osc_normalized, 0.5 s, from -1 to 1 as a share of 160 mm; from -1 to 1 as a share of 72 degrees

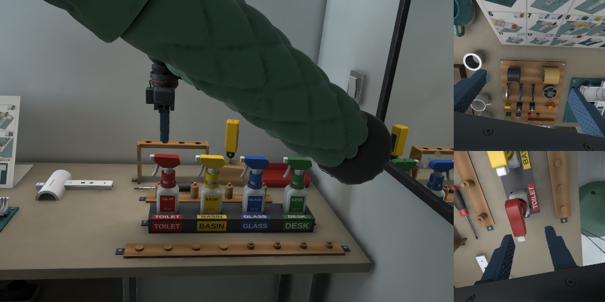R 644 -262 1077, 0 0 -100, -98 -19 0, 42. L 717 569 1107, 0 0 -100, 0 -100 0, 110. Base. Camera -257 -467 1383, 93 5 -35, 8 -99 7

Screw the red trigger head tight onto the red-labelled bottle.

[-0.276, 0.058, 0.165, -0.003, -0.002, 0.000, 0.24, -0.003, 0.001, 0.002, 0.000, 0.000, 0.000, -1.00, 0.000, 0.000, 0.000]
